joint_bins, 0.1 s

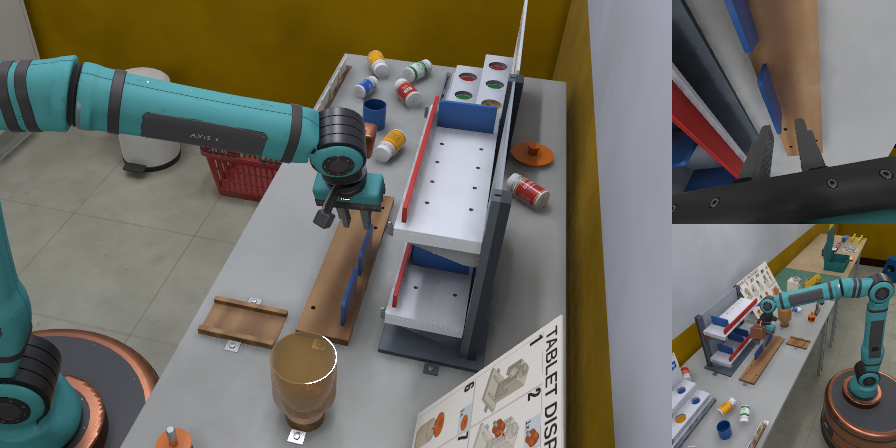R joints -27 1 104 19 64 -77, 605 352 104, 5 35 -94, -99 -11 -9, 26. Base. Camera 890 -531 868, -26 72 -64, 93 36 2

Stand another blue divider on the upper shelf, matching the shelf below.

128 130 131 129 124 126 60 128 128 128
